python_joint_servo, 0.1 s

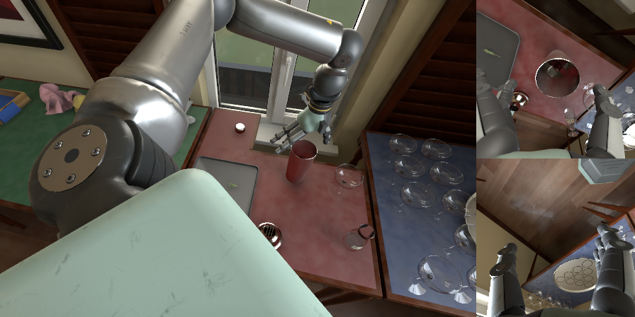R joints -11 122 -1 102 -70 28 20, 424 -541 1082, 0 0 -100, 0 100 0, 126, tips 0 -75 145, 23 74 147, 0 74 147, -23 74 147. L joints 105 43 -119 94 -71 10 -67, 555 290 941, -1 0 -100, 89 -45 -1, 126, tips 0 73 145, 23 -103 129, 0 -71 147, -23 -103 129. Torso joints 766. Base. Head 52 53. Camera 101 57 1484, 37 47 -80, 79 -62 0
right.servo_j([-0.187, 2.131, -0.010, 1.788, -1.221, 0.488, 0.357])
right.gripper.move(0.126)
right.move_thumb(0.000, -0.075, 0.145)
right.move_index(0.023, 0.074, 0.147)
right.move_middle(0.000, 0.074, 0.147)
right.move_ring(-0.023, 0.074, 0.147)
left.servo_j([1.835, 0.754, -2.073, 1.640, -1.244, 0.175, -1.176])
left.gripper.move(0.126)
left.move_thumb(0.000, 0.073, 0.145)
left.move_index(0.023, -0.103, 0.129)
left.move_middle(0.000, -0.071, 0.147)
left.move_ring(-0.023, -0.103, 0.129)
torso.move(0.766)
base.move(0.000, 0.000, 0.000)
head.move(0.905, 0.929)

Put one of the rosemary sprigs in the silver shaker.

right.servo_j([-0.186, 2.131, -0.010, 1.788, -1.221, 0.487, 0.356])
left.servo_j([1.848, 0.794, -2.064, 1.692, -1.263, 0.163, -1.115])
left.gripper.move(0.111)
left.move_thumb(0.000, 0.063, 0.145)
left.move_index(0.023, -0.102, 0.130)
left.move_middle(0.000, -0.061, 0.147)
